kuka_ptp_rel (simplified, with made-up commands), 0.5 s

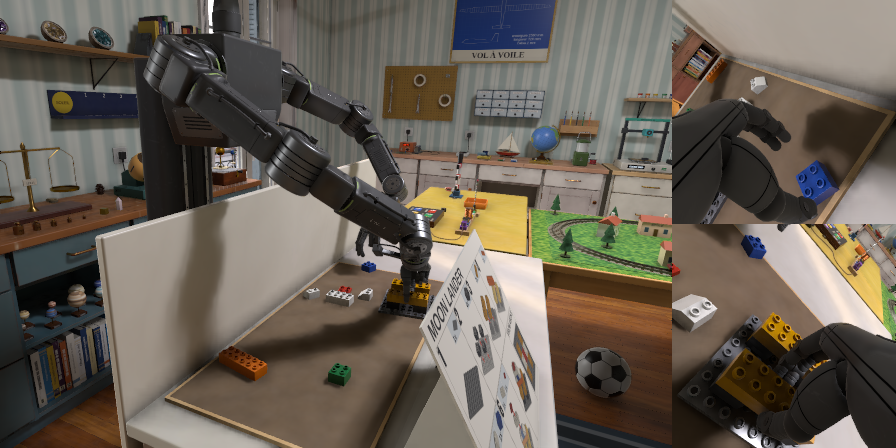R joints 60 8 -99 46 117 -42 -76, 519 22 52, 0 -1 -100, -4 100 -1, 31, tips 12 14 104, 19 57 105, 5 57 104, -9 36 47, -18 35 43. L joints 63 56 -109 90 120 -48 -105, 364 238 72, 0 0 -100, 41 91 0, 56, tips 12 -5 104, 20 -73 105, 6 -73 105, -9 -33 56, -18 -33 50. Torso joints 842. Base. Camera 643 -920 481, -30 91 -27, 95 32 3

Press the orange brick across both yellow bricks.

R: PTP_REL {A1 4.94, A2 3.82, A3 -3.23, A4 9.42, A5 -0.59, A6 1.49, A7 6.97}
R: GRIP(56.6)
R: SET_thumb({thumb_x 0.9, thumb_y -8.0, thumb_z 0.0})
R: SET_index({index_x 1.1, index_y 15.6, index_z 0.0})
R: SET_middle({middle_x 1.1, middle_y 14.9, middle_z 0.5})
R: SET_ring({ring_x 0.3, ring_y -0.7, ring_z 4.9})
R: SET_little({little_x -0.6, little_y -1.2, little_z 3.5})
L: PTP_REL {A1 0.04, A2 0.08, A3 0.01, A4 0.08, A5 0.00, A6 -0.04, A7 0.00}
L: GRIP(56.3)
